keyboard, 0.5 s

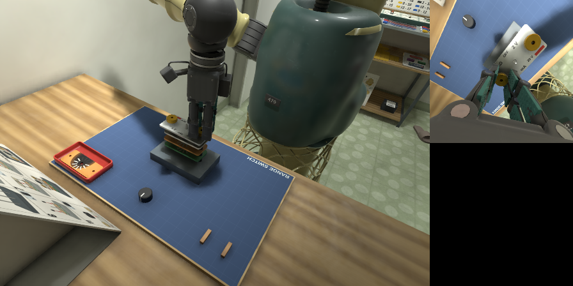R 5 349 454, 0 100 0, 18 0 98, 22. Camera 1291, 6 65 76, 100 -10 0

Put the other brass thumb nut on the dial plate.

> e59 x22
